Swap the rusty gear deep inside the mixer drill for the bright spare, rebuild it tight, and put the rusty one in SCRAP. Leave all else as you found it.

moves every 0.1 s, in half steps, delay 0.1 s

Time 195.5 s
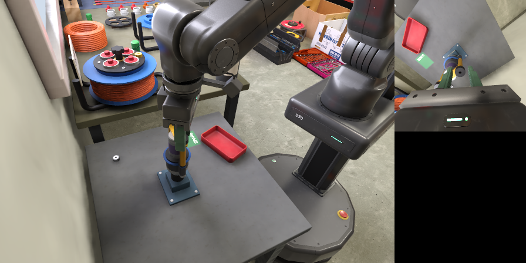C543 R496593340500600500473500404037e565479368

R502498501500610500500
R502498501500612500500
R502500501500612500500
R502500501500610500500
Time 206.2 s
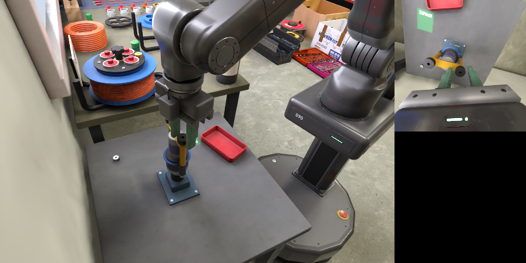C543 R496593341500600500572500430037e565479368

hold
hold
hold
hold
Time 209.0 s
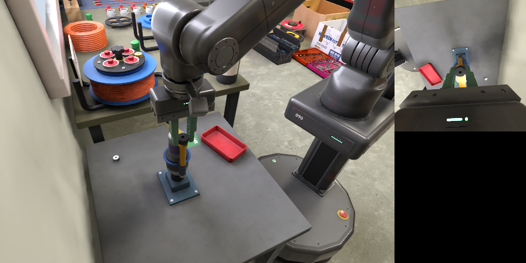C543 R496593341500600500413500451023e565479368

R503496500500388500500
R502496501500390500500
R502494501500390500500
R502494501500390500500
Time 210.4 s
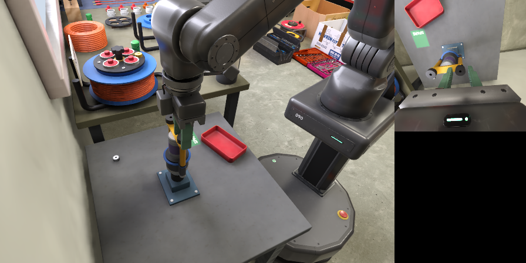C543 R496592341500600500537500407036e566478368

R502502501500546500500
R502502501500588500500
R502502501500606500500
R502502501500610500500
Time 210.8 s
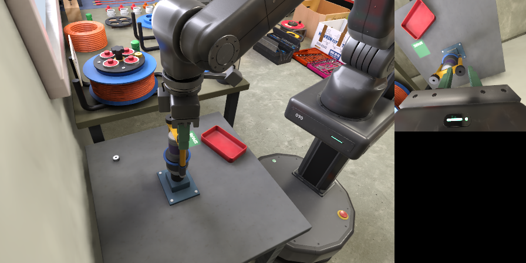C543 R496592341500600500504500400036e566478368

R502500501500612500500
R502500501500612500500
R503500500500610500500
R503498500500610500500
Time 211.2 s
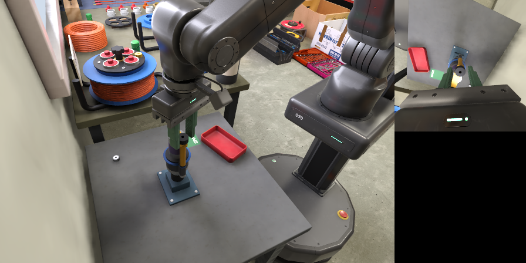C543 R496593341500600500428500431036e565479368

R502498501500610500500
R502498501500610500500
R502498501500612500500
R502498501500612500500
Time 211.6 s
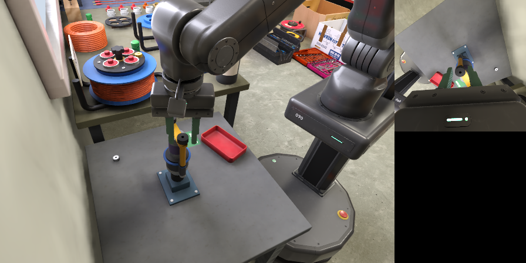C543 R496593341500600500400500506036e565479368

R502498501500610500500
R502500501500602500500
R502500501500564500500
hold
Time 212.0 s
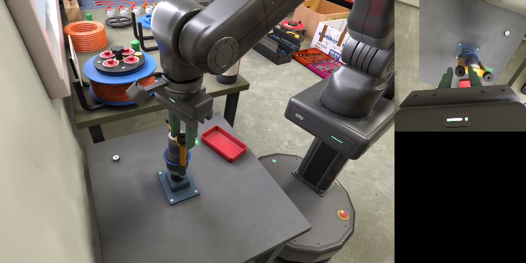C543 R496593341500600500436500577036e565479368

R502498501499504502500
hold
hold
hold
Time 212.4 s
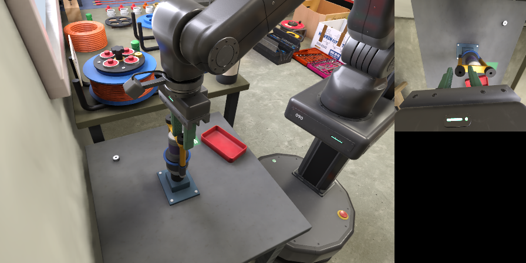C543 R496593341500600500445500583036e565479368

hold
R503498500
hold
hold
hold
R502498501500500500464
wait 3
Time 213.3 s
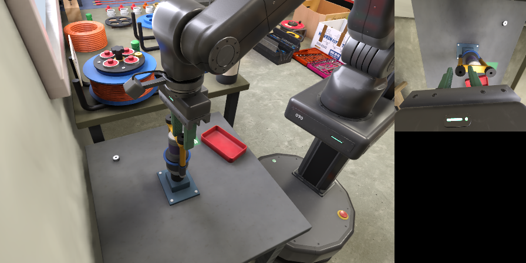C543 R496593341500600500444500583036e565478368

hold
hold
R502498501500474500500
R502498501500430500500
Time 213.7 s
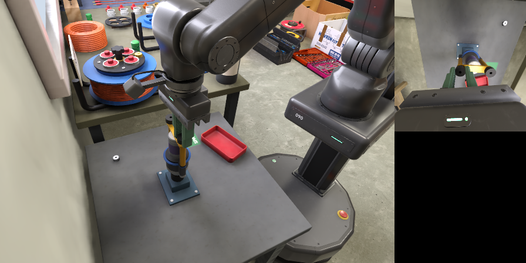C543 R496593341500600500445500583023e565478368

R500498500500400500500
R500498500500392500500
R502498501500390500500
R503498500500388500500
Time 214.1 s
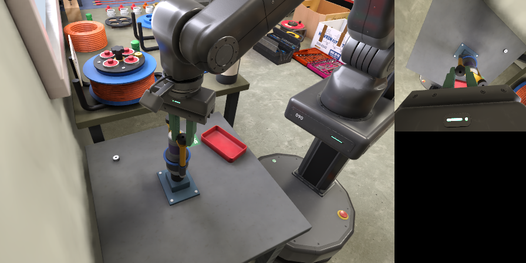C543 R496592341500600500405500532023e565479368

R503498500500388500500
R503498500500390500500
R503498500500390500500
R503496500500390500500
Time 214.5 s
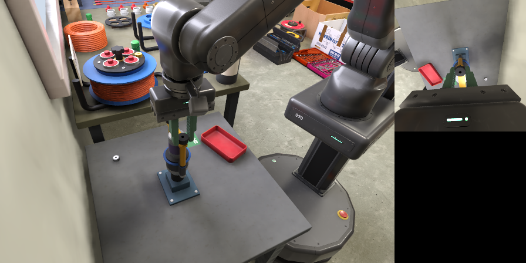C543 R496592341500600500413500451023e565479368

R503496500500390500500
R503494500500388500500
R503494500500388500500
R502492501500390500500
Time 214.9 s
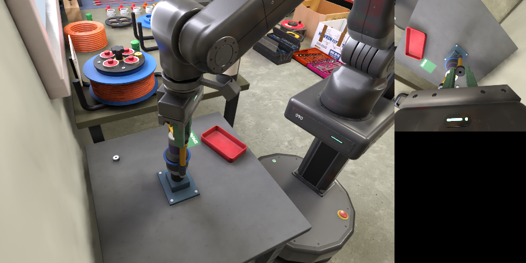C543 R496592341500600500478500402023e565479368

R502492501500414500500
R502492501499458502500
hold
R503492500500500500500
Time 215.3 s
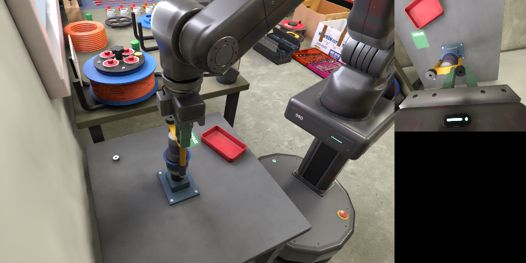C543 R496592341500600500537500407023e565478368

hold
hold
R502492501500500500514
hold
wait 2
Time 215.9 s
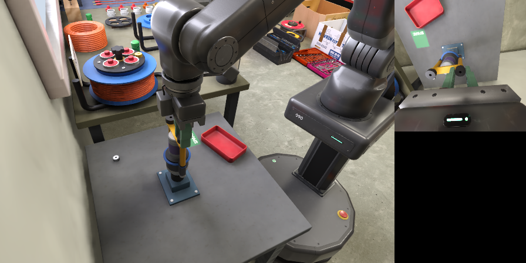C543 R495592340500600500537500407035e566478368

R503502500500526500500
R503504500500570500500
R502502501500600500500
R502502501500608500500
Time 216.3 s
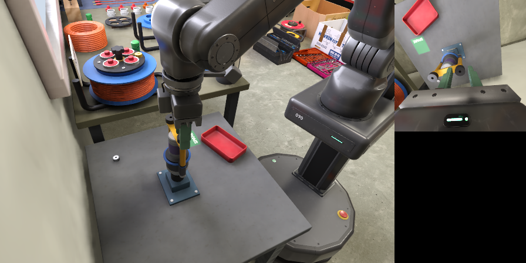C543 R496592340500600500513500401037e566478368

R502502501500610500500
R502500501500612500500
R502498501500612500500
R502498501500610500500
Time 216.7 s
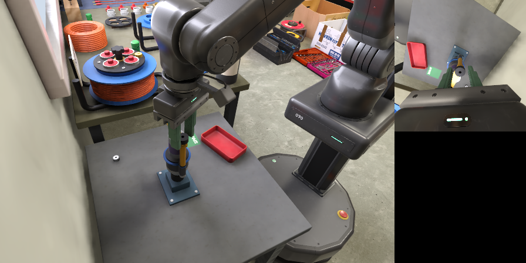C543 R496592340500600500436500423037e565479368

R502498501500610500500
R502498501500610500500
R503498500500610500500
R503500500500612500500
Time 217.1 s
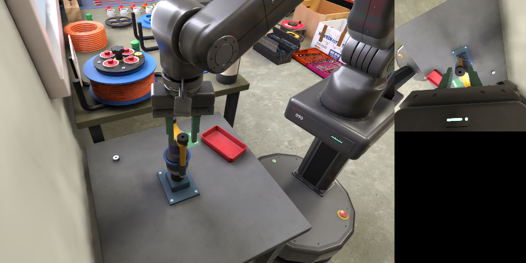C543 R496592341500600500400500496037e565479368

R502500501500612500500
R502498501500610500500
R502498501500610500500
R502498501500610500500
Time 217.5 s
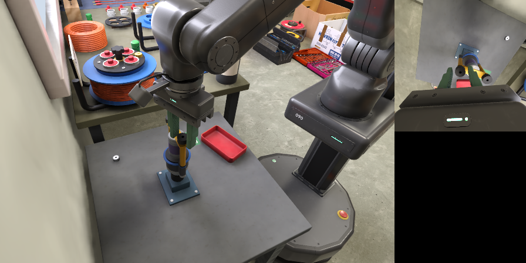C543 R496592341500600500430500572037e565479368

R502498501500610500500
R502498501500610500500
R502498501500612500500
R502500501500612500500
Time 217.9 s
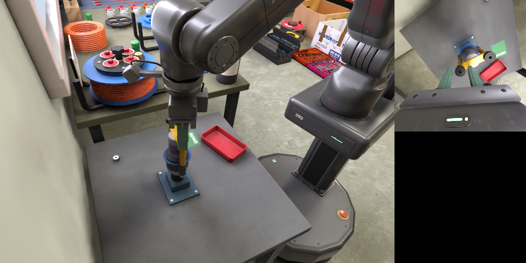C543 R496592341500600500506500600037e565479368

R503500500500610500500
R503498500499610502500
R502498501499610502500
R502498501500610500500
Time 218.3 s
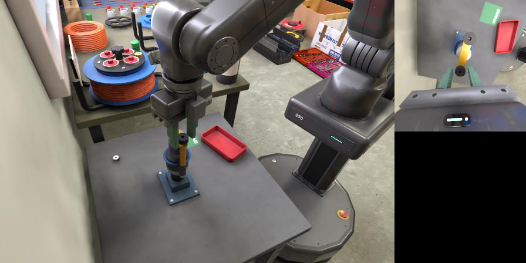C543 R496592340500600500578500562037e565479368

R502498501500612500500
R502498501500612500500
R502498501500610500500
R500500500500610500500
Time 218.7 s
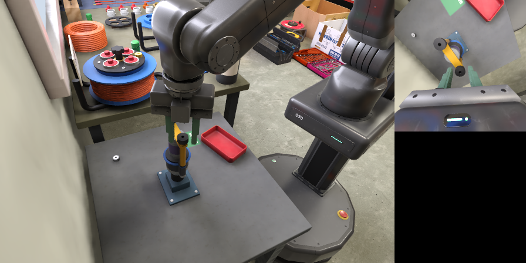C543 R496592341500600500599500483037e565478368

R502500501500586500500
R502498501500542500500
hold
hold
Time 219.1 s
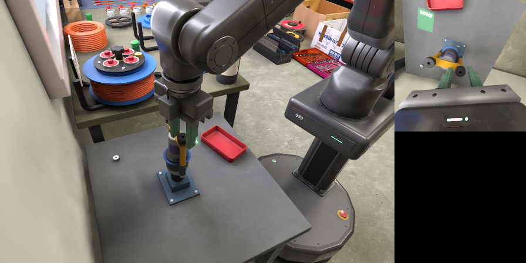C543 R496592341500600500572500431037e565479368

hold
R503498500499500502463
hold
hold
hold
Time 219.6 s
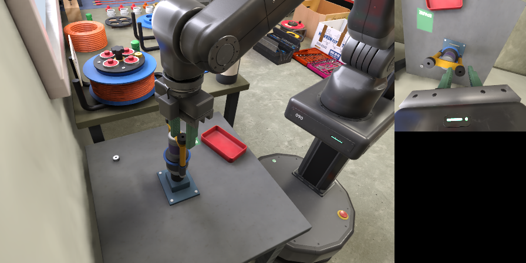C543 R496592340500600500572500430037e565478368

hold
hold
R502500501500474500500
R502500501500430500500
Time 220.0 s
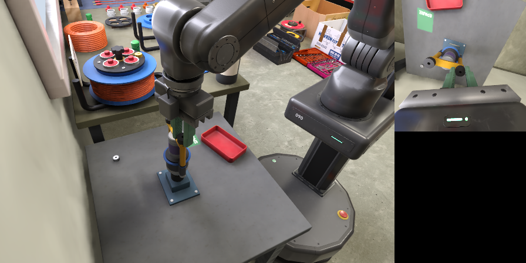C543 R496592341500600500572500430023e565478368

R502500501500400500500
R502500501500390500500
R502500501500390500500
R502500501502390501500
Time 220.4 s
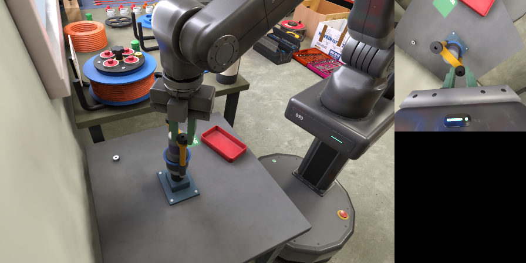C543 R496592340500600500599500489023e565478368

R502500501502390501500
R503500500500390500500
R502500501500388500500
R502500501500388500500
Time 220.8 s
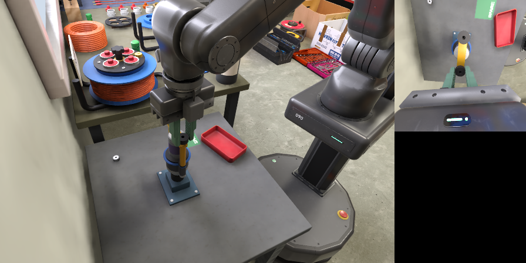C543 R496592340500600500575500566023e565478368

R502500501500390500500
R502498501500390500500
R502498501500390500500
R502498501500390500500
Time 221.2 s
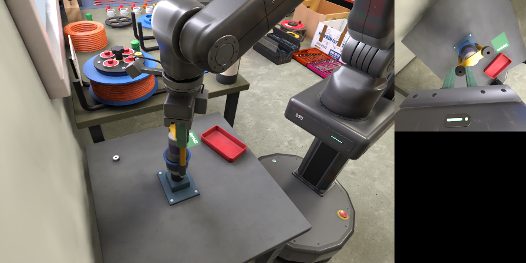C543 R496592340500600500501500600023e565478368

R502498501500388500500
R502498501500388500500
R502498501500390500500
R500498500499390502500
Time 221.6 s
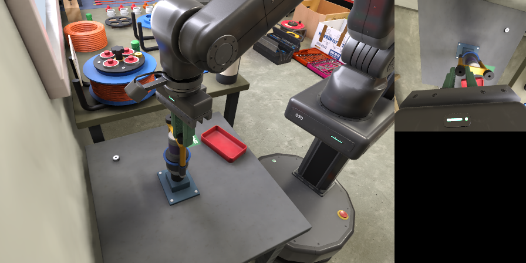C543 R496592341501600500426500568023e565479368

R500500500499390502500
R502500501500390500500
R503498500502388501500
R503498500499388502500
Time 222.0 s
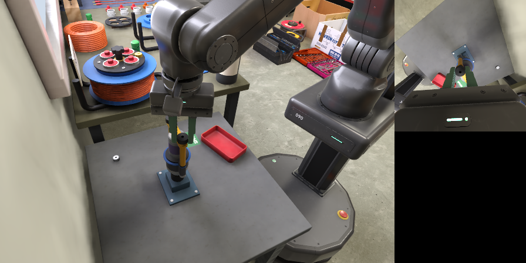C543 R496592341501600500400500491023e565479368

R502498501500390500500
R502498501500390500500
R503496500500390500500
R502496501500390500500
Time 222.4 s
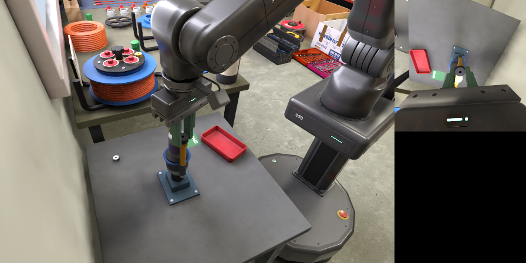C543 R496592340500600500440500420023e565479368

R502496501500388500500
R502496501500388500500
R502496501499414502500
R502498501499460502500
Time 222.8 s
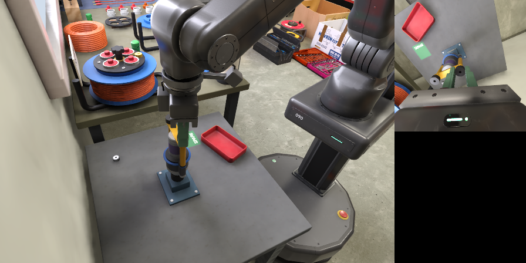C543 R496592341500600501520500402023e566478368

R502498501500490500500
hold
hold
R500486500500506500500
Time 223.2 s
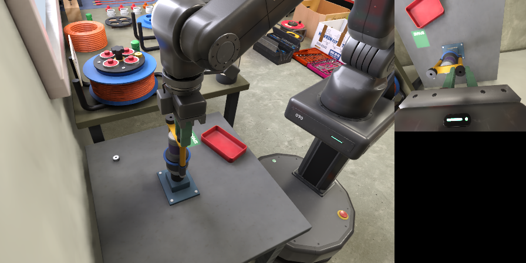C543 R496591341500600500537500407023e566478368

R498474499500514500500
R493476492500546500500
R487486488500578500500
R482500484500596500500
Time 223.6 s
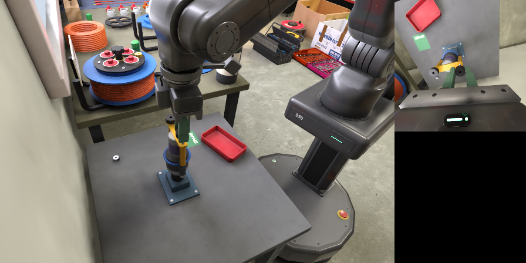C543 R495588340500600500521500402023e566478368

R481510486500602500500
R481514486499604502500
R481518486499606502500
R482528484500606500500
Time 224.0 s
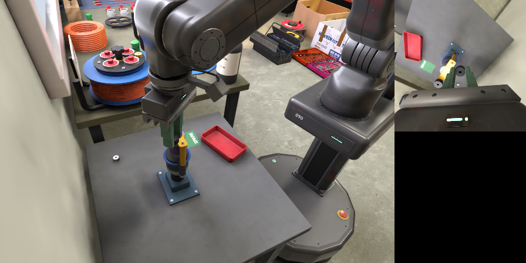C543 R490589336500600500449500414023e563481366

R482538484500606500500
R482550484500606500500
R481558486500604500500
R479562485500604500500
